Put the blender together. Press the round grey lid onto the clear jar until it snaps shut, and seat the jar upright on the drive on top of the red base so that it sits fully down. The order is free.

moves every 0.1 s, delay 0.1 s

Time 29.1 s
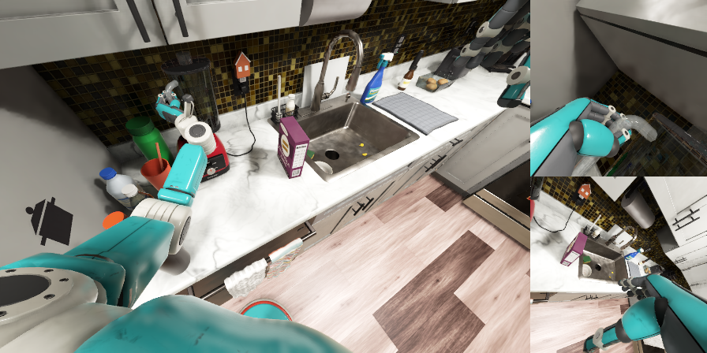C551 R545515288500600500530500595063t510492581i514569582m503570583r492570580l481569568e577509247 L438555362486479597599506516000t510473580i515467581m503474580r494471536l486473534e455572280

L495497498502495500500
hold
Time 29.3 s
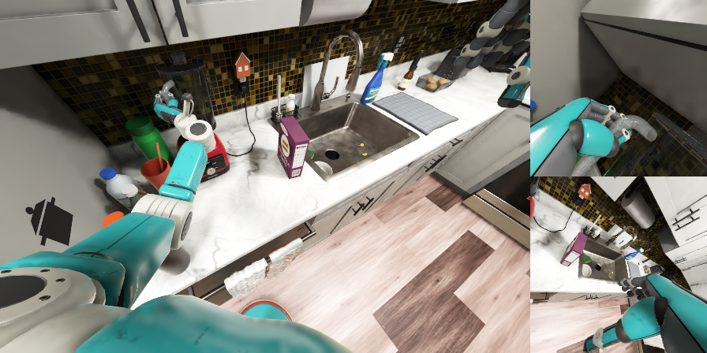C551 R545515288500600500530500595063t510492581i514569582m503570583r492570580l481569568e577509247 L436555363481479596598507521000t510473580i515467581m503474580r494471536l486473534e456570281

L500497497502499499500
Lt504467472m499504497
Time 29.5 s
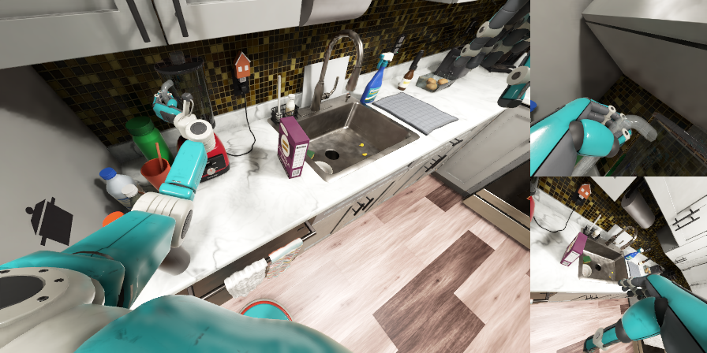C551 R545515288500600500530500595063t510492581i514569582m503570583r492570580l481569568e577509247 L436555363480479596597507522000t510473580i515467581m503474580r494471536l486473534e456570282

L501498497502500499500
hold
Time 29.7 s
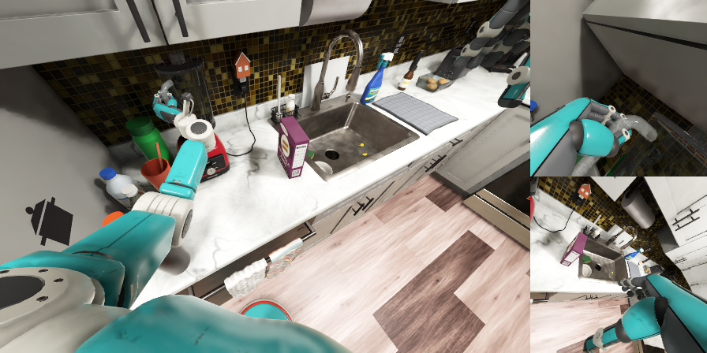C551 R545515288500600500530500595063t510492581i514569582m503570583r492570580l481569568e577509247 L436555363479479595597506522000t510473580i515467581m503474580r494471536l486473534e456570282

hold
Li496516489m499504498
